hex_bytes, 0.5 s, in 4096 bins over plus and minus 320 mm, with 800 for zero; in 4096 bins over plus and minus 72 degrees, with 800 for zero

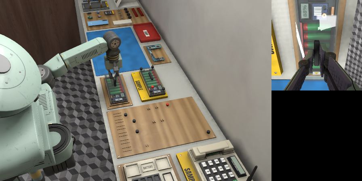R -113 897 1090, -1 100 3, -97 0 -25, 11. Base. Camera 1783, 0 67 75, 100 0 0

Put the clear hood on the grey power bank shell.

8057FD842800800800FFF800800800
